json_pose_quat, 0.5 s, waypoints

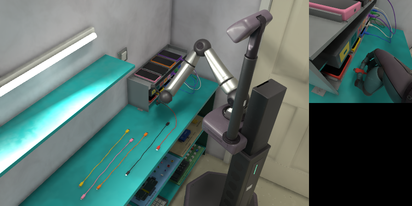R 546 165 859, 45 19 -87, 39 -92 0, 2, tips 18 34 106, 18 58 108, 6 45 63, -10 43 56, -22 42 51. Base. Camera -711 1104 2165, 62 -45 -64, -58 -82 1
{"arm": {"position": [0.546, 0.165, 0.859], "rotation": [0.048, -0.948, -0.193, -0.248], "gripper": 0.002, "thumb": [0.018, 0.034, 0.106], "index": [0.018, 0.058, 0.108], "middle": [0.006, 0.045, 0.063], "ring": [-0.010, 0.043, 0.056], "little": [-0.022, 0.042, 0.051]}, "base": [0.000, 0.000, 0.000]}

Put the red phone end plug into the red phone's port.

{"arm": {"position": [0.568, 0.173, 0.861], "rotation": [0.034, -0.945, -0.196, -0.261], "gripper": 0.000, "thumb": [0.018, 0.039, 0.104], "index": [0.019, 0.053, 0.105], "little": [-0.021, 0.041, 0.052]}}
